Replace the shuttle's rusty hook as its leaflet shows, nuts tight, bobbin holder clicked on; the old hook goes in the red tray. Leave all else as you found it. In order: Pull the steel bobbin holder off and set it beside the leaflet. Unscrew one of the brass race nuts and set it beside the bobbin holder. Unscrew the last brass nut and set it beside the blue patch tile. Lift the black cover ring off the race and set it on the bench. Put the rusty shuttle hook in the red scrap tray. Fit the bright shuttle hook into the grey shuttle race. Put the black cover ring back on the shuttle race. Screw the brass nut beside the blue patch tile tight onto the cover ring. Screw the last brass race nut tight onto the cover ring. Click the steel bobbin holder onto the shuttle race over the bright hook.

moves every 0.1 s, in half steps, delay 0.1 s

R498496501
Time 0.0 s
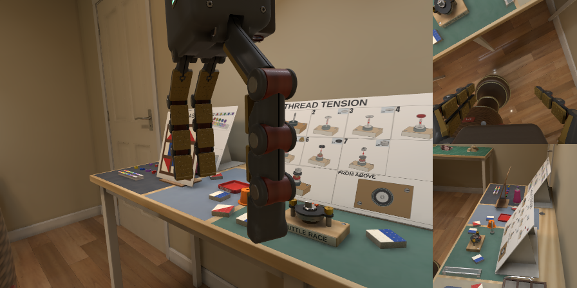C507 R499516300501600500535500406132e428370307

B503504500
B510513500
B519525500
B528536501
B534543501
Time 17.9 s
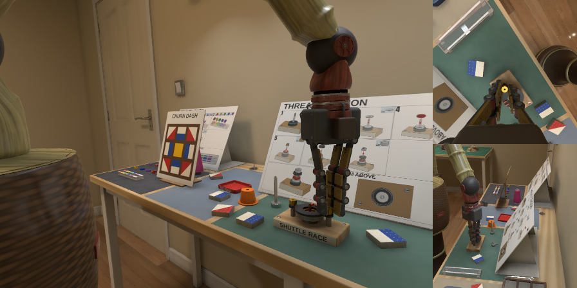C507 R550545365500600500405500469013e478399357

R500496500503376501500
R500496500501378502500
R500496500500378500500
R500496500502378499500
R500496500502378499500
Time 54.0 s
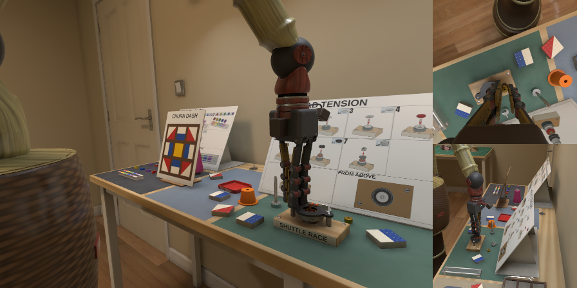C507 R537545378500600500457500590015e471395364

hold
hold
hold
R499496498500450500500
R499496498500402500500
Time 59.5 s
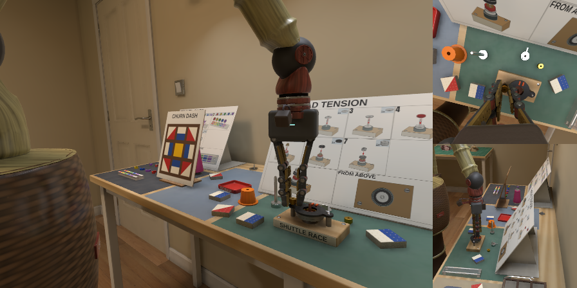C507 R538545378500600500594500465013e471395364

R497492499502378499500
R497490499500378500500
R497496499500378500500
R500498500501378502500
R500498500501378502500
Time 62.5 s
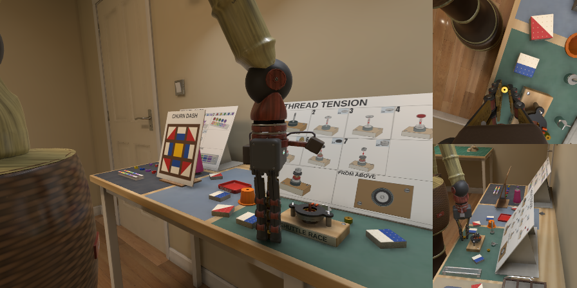C507 R523556365500600500540500592013e470397358

hold
hold
hold
hold
R497482499
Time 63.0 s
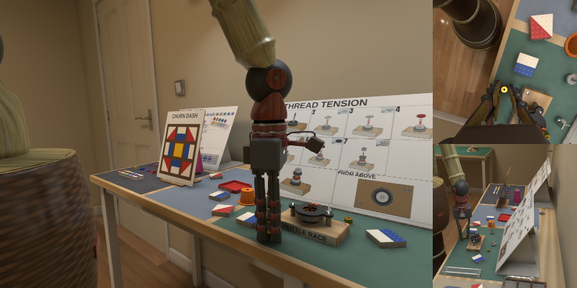C507 R523556365500600500540500592021e470397358

R497462499500502500540
R503440501500510500540
R509432503500518500540
R528432508500524500540
R551442513500528500540
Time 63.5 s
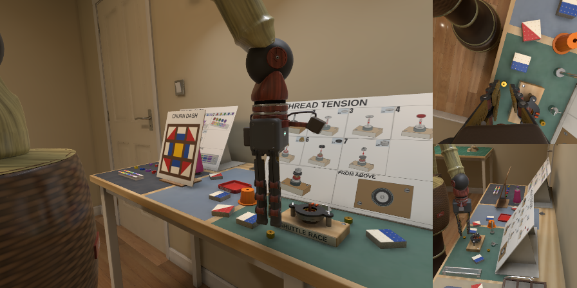C507 R524546366500600500546500589027e465390358

R574462519500530500536
R585482522500530500500
R567502518500526500500
R542514511500520500500
R516512505
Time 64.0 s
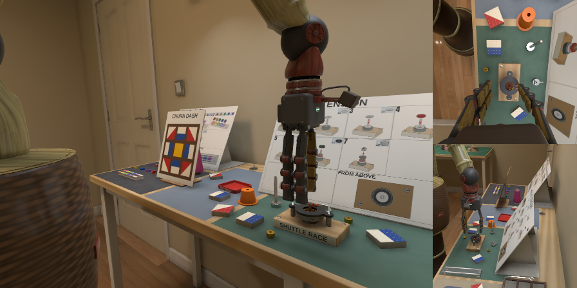C507 R542538370500600500567500574069e470393360

R504504501
R497500499
hold
hold
hold
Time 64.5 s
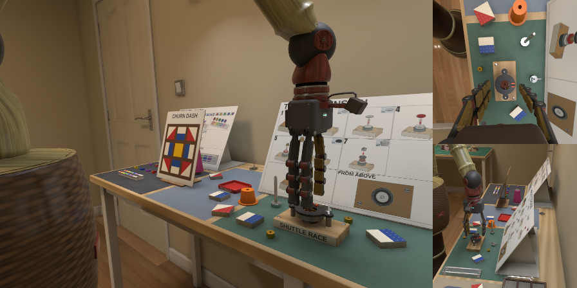C507 R544541371500600500571500571070e473395360

hold
hold
R496508499
R496518501
R498522501
R500516500500502500460
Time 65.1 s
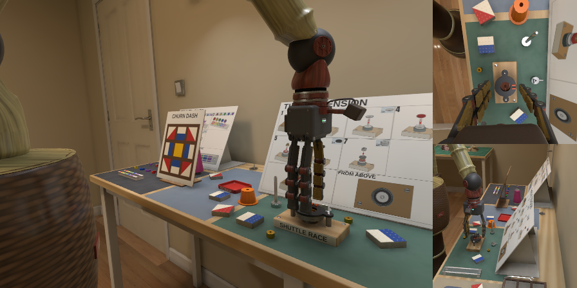C507 R544544371500600500570500571070e474397360

R497510499500502500460
R497502499499500498460
hold
hold
R498498501500500500460
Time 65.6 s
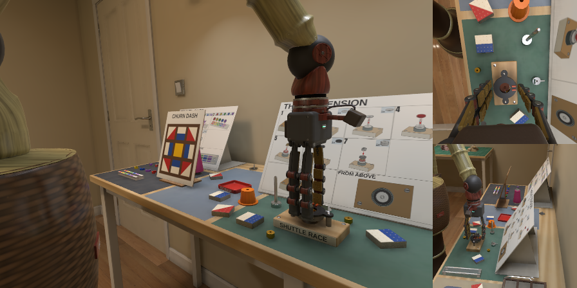C507 R544546371500600500571500571061e475398361

R498498501500500500460
R497498499500500500490
R497498499500500500490
R497498499500500500490e519502500
Re520502502
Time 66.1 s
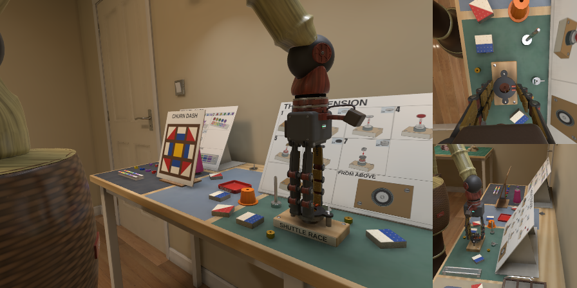C507 R544546371500600500571500571056e475398361

hold
hold
hold
R497482499
R499466496
R503460484
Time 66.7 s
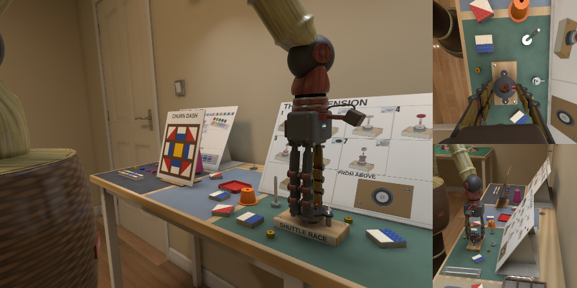C507 R544545371500600500571500571056e475397361

R506468466
R513478439
R522490415
R523504404
R519522411500500500500
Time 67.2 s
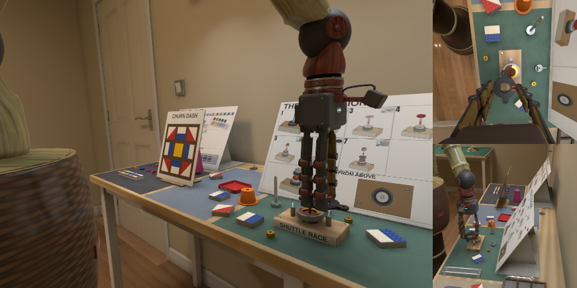C507 R547538359500600500571500571056e474394354

R514540434
R507558460
R502560482
R497550497
R497530503
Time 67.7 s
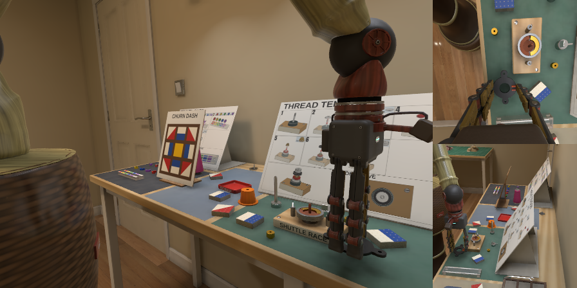C507 R551551343499600500571500571056e481403346

R497514503
R498506501
R497504499500500500514
hold
R496500501
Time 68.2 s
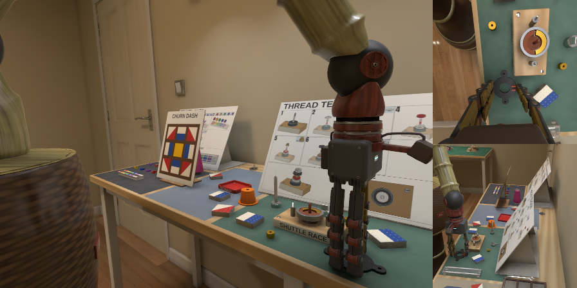C507 R551556344500600500571500571056e483406346

hold
hold
hold
hold
hold
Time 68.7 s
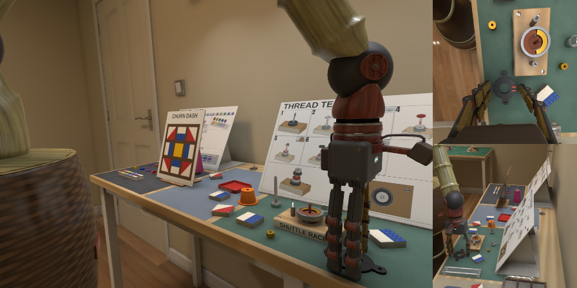C507 R551556344500600500571500571070e483406346

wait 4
R497484503
R497470503500504500460
R497450505500530500460
R495440510500558500460
R494434525500580500500
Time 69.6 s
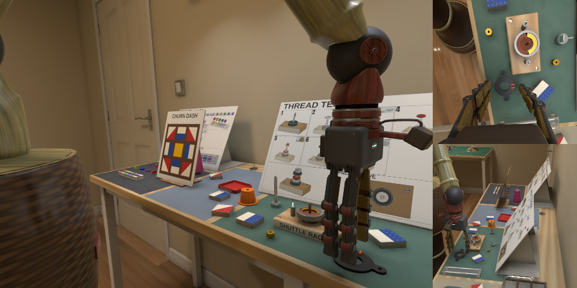C507 R551550344500600500580500559067e481403346

R489440544498590501461
R488454563498596501500
R484468579498598501500
R481484587500598500500
R483494586500594500500
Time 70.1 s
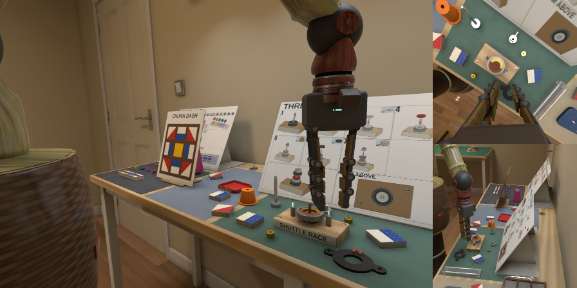C507 R548538359500600499598500479025e474394353

R485508568500582500500
R490514546500564500500
R494514521502538499500
R497506505
hold
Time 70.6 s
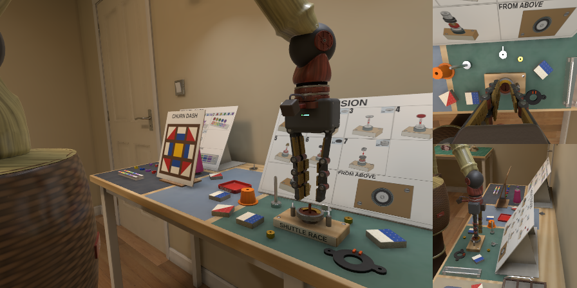C507 R545541373500600500571500430025e474395361

hold
R497498499
hold
hold
hold
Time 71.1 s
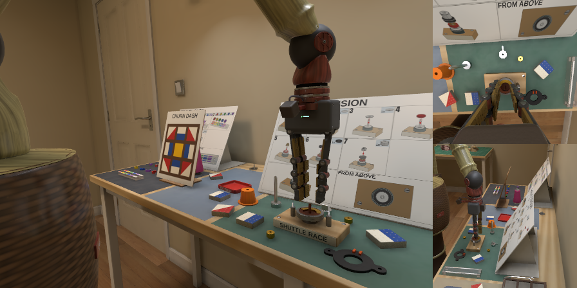C507 R545541373500600500571500430024e474395361

hold
R499496498
hold
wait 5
R497508499
R497516499
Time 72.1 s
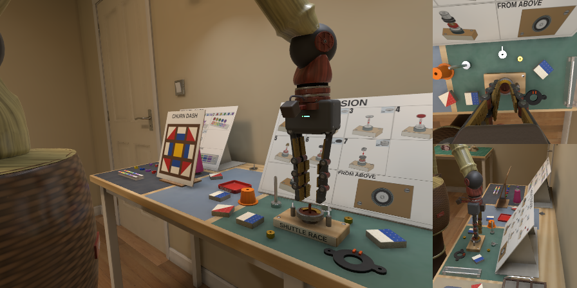C507 R545541372500600500571500430025e474395361

R497520499
R500516500500500500476
R498510501
R496504499
hold
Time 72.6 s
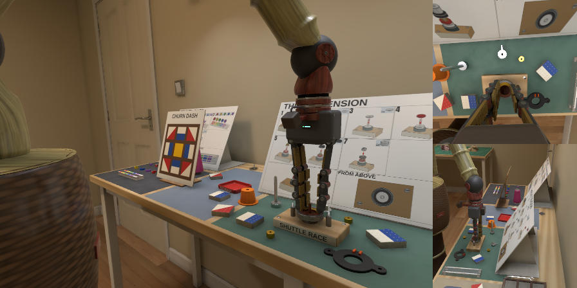C507 R545546372500600500571500430024e476398361

hold
hold
hold
hold
hold
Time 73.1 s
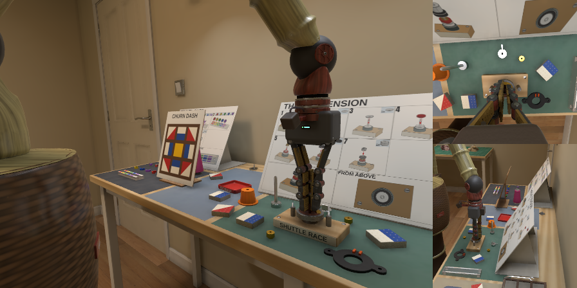C507 R545546372500600500571500430004e476398361

R498484501
R498468501
R492446509
R484432522500502500500
R473424545
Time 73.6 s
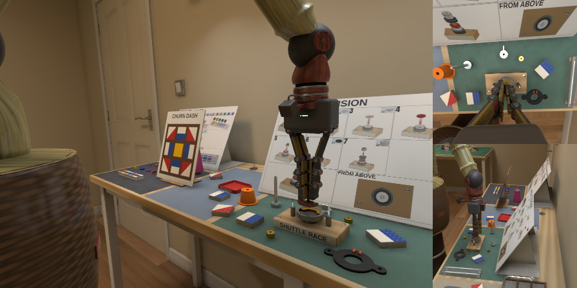C507 R544539374500600500571500430004e473395361

R461430566500504500500
R453440581
R449450587501502502500
R450464591501502502500
R451478592501504502500
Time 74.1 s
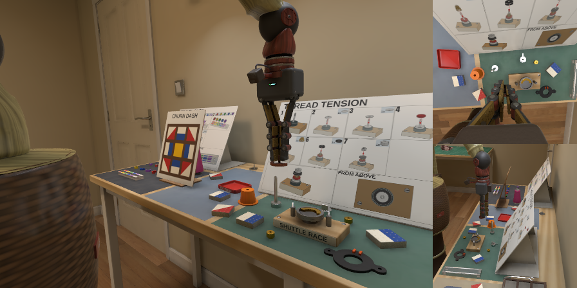C507 R533523393501600500569499428004e460384368

R452494596
R453506598501502502500
R457516597503502501500
R459526596502504499500
R462536593
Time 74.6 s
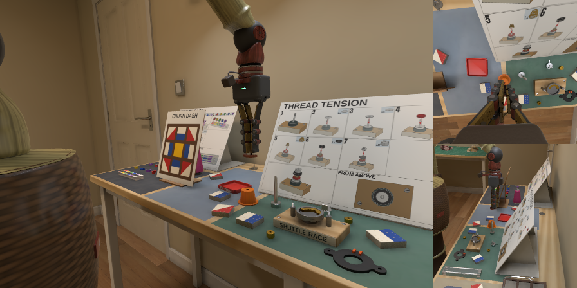C507 R521524419500600499567500426004e454383380

R464542592502502499500
R467554585503502501500
R472564573503504501500
R481566549
R489558525
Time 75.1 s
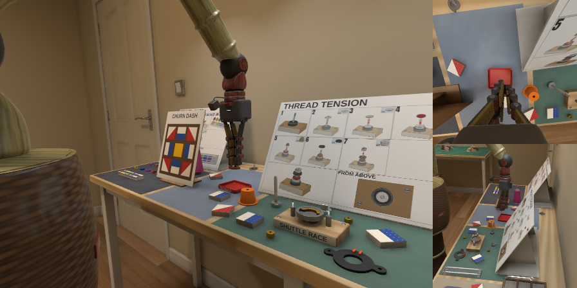C507 R512538441499600499565500424004e456392395

R496536506
R499514496502502499500
hold
R499498498
hold
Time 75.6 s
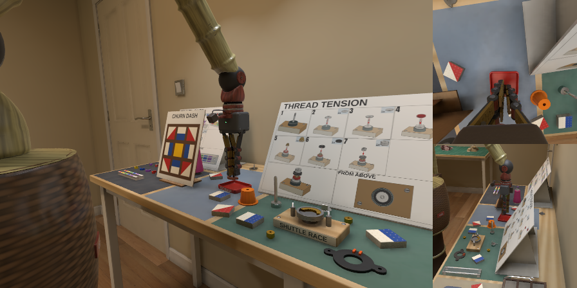C507 R511545443499600500564500423004e458397399

hold
hold
R499496496
R498496494
R498496494
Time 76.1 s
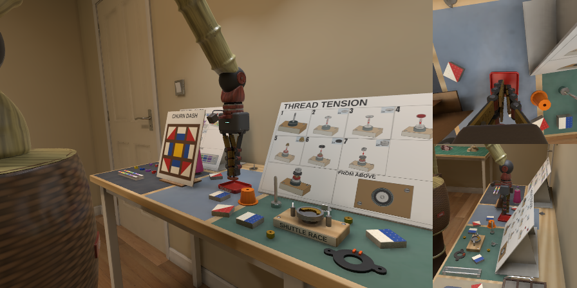C507 R511546443499600500564500424004e458397399

hold
hold
R500508500
R498522501
R498528501
R499524498
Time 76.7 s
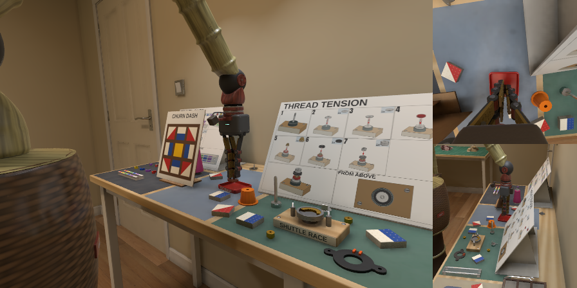C507 R511548443499600500564500423004e459399400

R499516496
R497510497
R497506497
R499504498500500500512
hold
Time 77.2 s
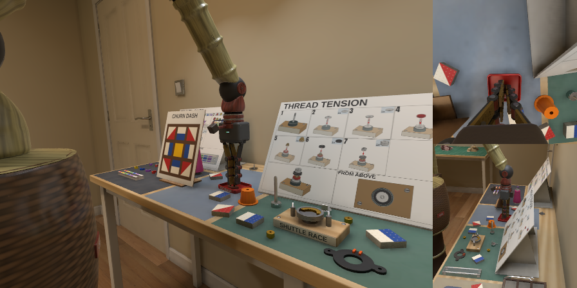C507 R511553444499600500564500423004e461402401

R499498498
hold
hold
hold
hold
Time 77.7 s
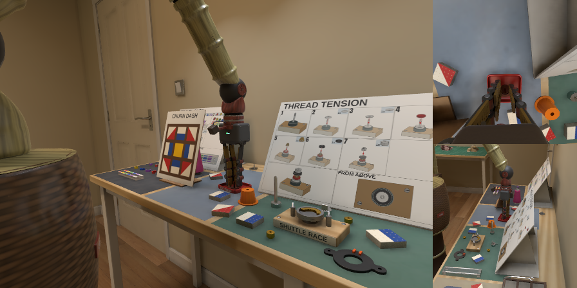C507 R511554444499600500564500423018e461402402

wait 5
R499478498
R500456500502500499528
R502434506501504497500
R504426511500508500500
R516424535500512500500
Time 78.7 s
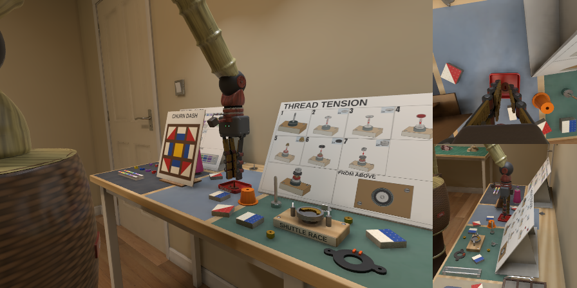C507 R512546444500600500564500423019e458398400

R527430561498516501500
R534448581498516501500
R539464592500514500500
R542480593500514500500
R541488596502514499500
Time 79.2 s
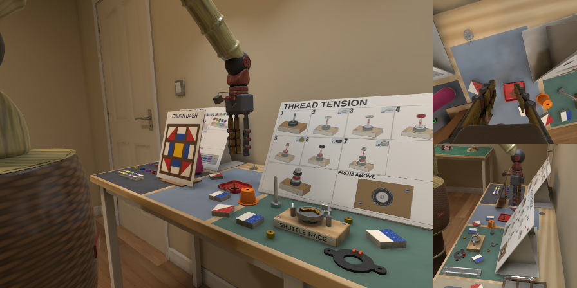C507 R519531461500600499553500415046e458398405

R541496596502512499500
R541500598502512499500
R541510596502514499500
R539522592501514497500
R536542581501514497500
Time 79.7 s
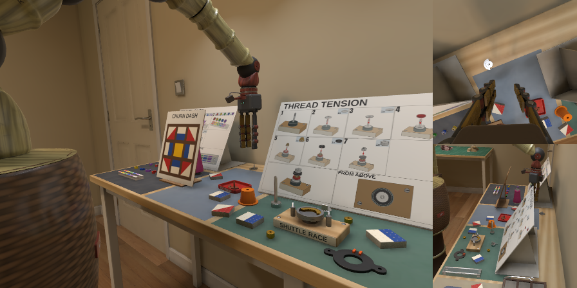C507 R530531488499600499542500409046e465416419

R529558566503516497500
R518564540504514499500
R508556518504508499500
R501534502502504499500
R497514497
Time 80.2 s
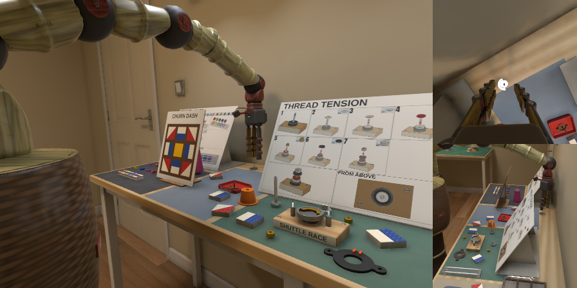C507 R537546504499600499531500405046e470441429

hold
hold
hold
hold
hold
hold
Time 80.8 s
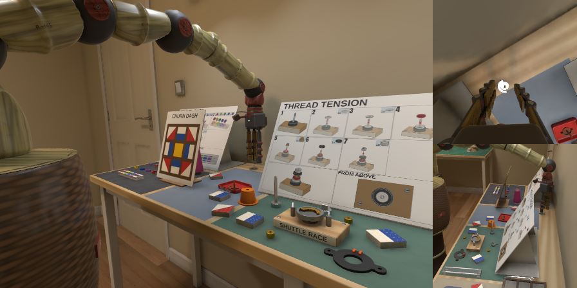C507 R537548504499600500531500405046e470443430

R496496495
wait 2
R499494496
hold
R499498496502500499472
R497508497
R496520499
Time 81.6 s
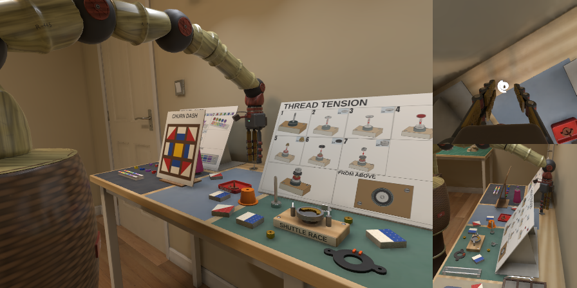C507 R537548504500600500531500405046e470442429

R496524499
R497524499499500498460
R499512496499500498465
hold
hold
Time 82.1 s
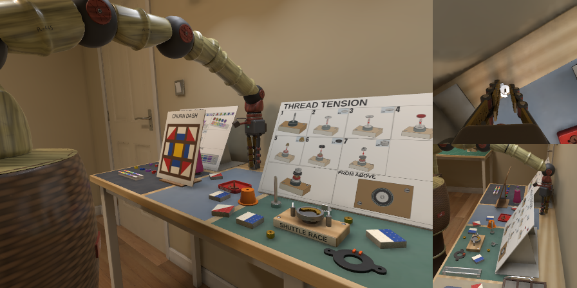C507 R536555504500600500531500405018e470447430

hold
hold
hold
R497486497
R496470495500498500500
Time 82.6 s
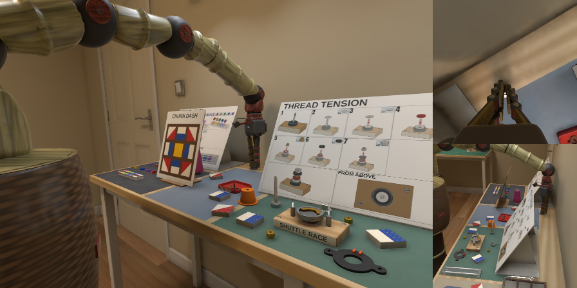C507 R536554504500600500531500405004e470446430

R494446489500488500500
R491428480501476502500
R483422457501466502500
R475428432500460500500
R466444412500458500500
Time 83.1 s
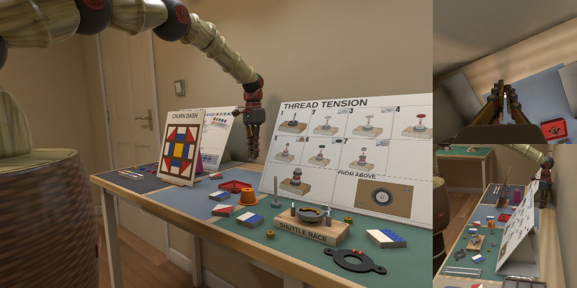C507 R535541500500600500545500411004e468432427

R462462401499460503500
R460480393499462503500
R460490393499464503500
R461492391498464501500
R465492389498464501500
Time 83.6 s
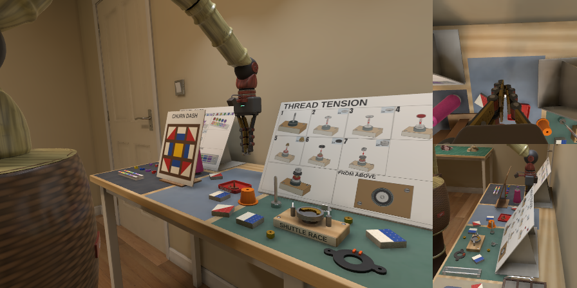C507 R526533474500600501574501432004e462406412

R471488389498464501500
R477486387499464503500
R483480387499464503500
R490478387498466501500
R498472389498466501500
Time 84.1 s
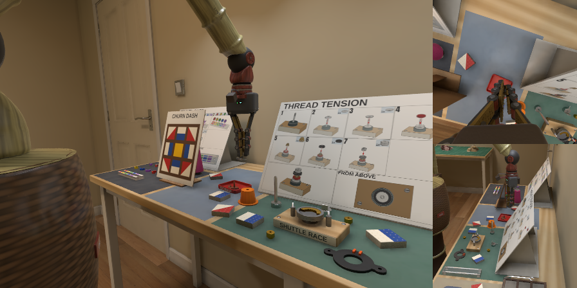C507 R519531445500600501592501460004e457392395

R505470391498464501500
R514468390499464498500
R520470390503466495500
R527476392504466494500
R531484392504464494500
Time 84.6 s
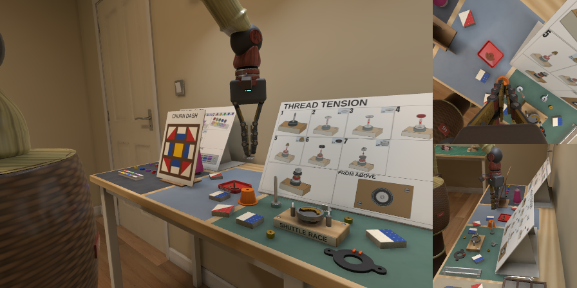C507 R521524416502600502600499492004e453383379

R536498395502462493500
R541510396502464493500
R547524402501464491500
R551534407503464491500
R548546412503464491500
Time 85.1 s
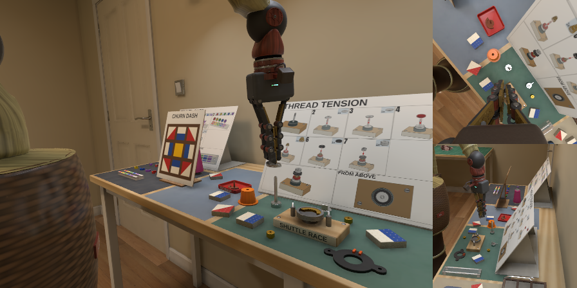C507 R532525389506600507597492525004e456382365

R547556419501464489500
R534560444501470489500
R518556471501478491500e544536485
R505536490502488493500e530524494
R497516499
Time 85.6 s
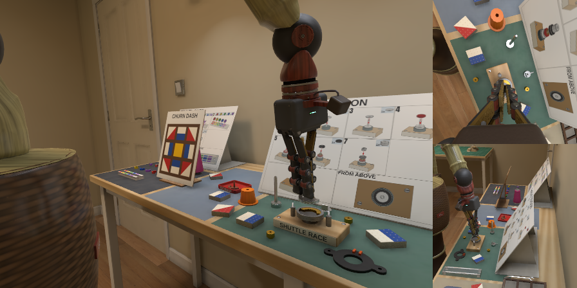C507 R543540372511599512585485551004e467391357

R496504501
hold
hold
hold
R498496501
R499496503
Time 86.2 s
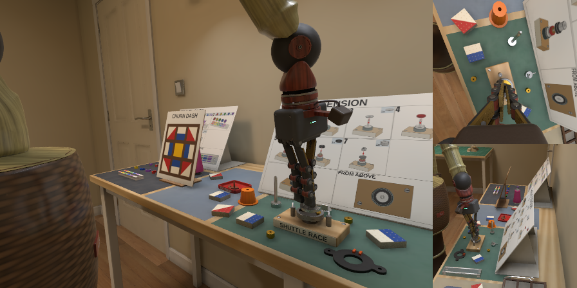C507 R543542372512599512584483552004e469392356

R497496505
hold
hold
hold
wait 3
R499500498500502500500
